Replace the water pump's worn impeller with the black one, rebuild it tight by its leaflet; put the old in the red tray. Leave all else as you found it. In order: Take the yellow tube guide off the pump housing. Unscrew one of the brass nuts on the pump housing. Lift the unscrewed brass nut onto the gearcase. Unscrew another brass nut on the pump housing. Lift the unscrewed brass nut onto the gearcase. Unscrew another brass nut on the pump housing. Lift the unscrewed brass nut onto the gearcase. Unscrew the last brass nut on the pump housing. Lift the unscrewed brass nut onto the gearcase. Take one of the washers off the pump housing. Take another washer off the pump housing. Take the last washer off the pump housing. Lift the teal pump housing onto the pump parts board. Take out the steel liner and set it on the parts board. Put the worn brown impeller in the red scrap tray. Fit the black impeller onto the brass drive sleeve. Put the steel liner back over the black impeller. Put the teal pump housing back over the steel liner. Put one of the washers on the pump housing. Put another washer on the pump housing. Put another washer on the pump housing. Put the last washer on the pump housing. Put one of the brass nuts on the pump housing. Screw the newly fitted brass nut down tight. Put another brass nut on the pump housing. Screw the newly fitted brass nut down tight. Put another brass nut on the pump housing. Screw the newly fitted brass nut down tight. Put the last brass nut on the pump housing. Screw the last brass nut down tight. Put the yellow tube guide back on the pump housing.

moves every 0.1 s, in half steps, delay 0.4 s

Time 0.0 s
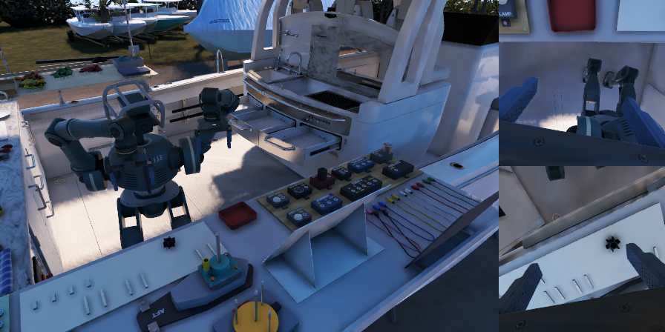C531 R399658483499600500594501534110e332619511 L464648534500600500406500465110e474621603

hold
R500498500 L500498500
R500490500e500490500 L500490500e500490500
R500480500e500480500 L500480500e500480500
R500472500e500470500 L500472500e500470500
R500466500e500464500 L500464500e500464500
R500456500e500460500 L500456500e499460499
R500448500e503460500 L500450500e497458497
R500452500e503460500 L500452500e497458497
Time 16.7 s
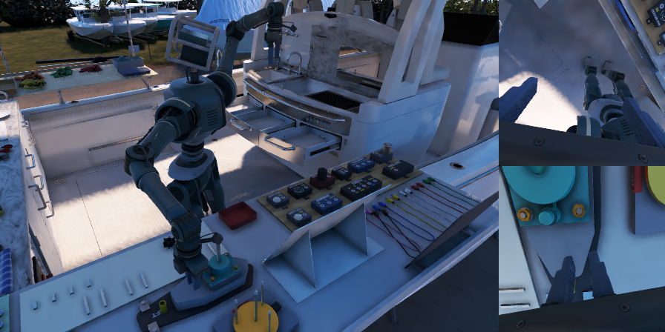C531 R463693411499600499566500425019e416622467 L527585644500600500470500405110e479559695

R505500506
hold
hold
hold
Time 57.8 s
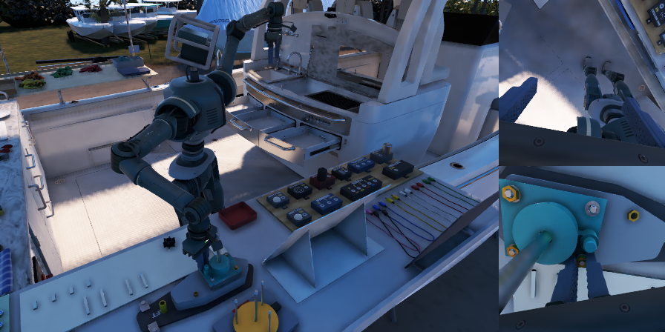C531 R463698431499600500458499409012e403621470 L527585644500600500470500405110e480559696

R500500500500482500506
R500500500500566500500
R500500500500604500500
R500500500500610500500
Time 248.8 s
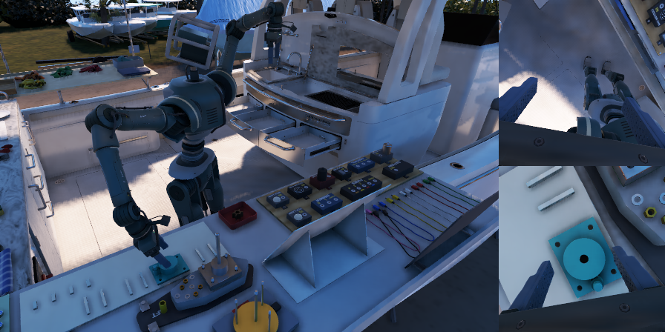C531 R431700443538592513532500405078e387595482 L527585644500600500470500405110e479558696

R499540499
R501546499
R500540500
R500528500
R500518500
R500510500
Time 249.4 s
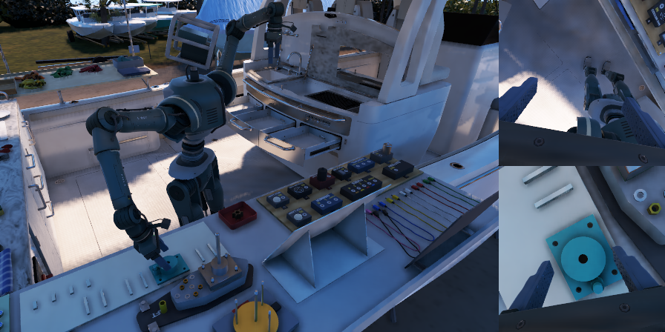C531 R431705443538592513532500405078e388600480 L527585644500600500470500405110e479558696

hold
hold
R500500500500498500478
hold
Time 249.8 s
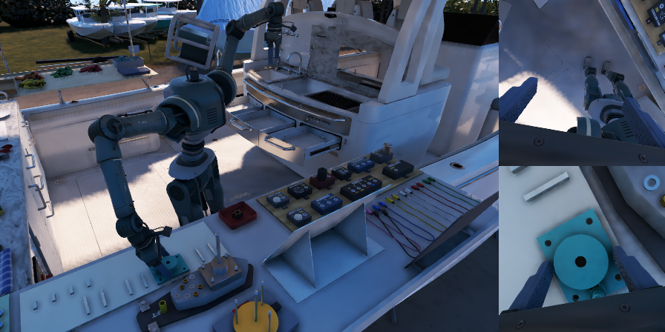C531 R431711443538592513532500405078e389603478 L527585644500600500470500405110e479558696

R500500500500500500500
hold
hold
hold
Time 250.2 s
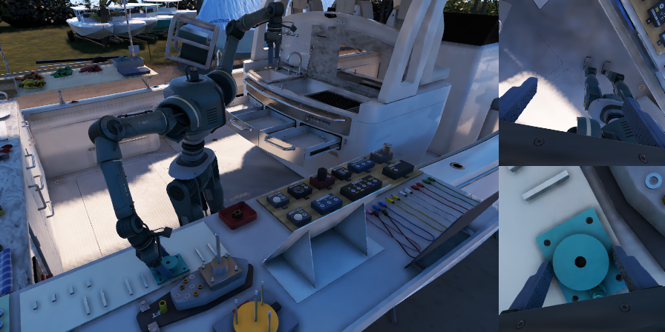C531 R431711442538592513533500405071e389603478 L527585644500600500470500405110e479558696

R500500500500500500493
R500498500500500500504
R500494500
R500488500
R500482500
R500476500
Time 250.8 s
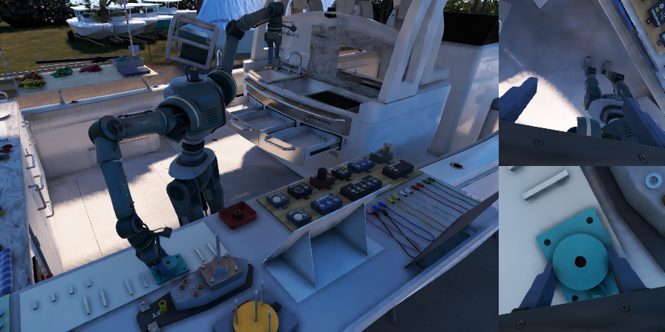C531 R431711443538592513532500405061e389603478 L527585644500600500470500405110e479558696

R499472501
R499480501
hold
hold
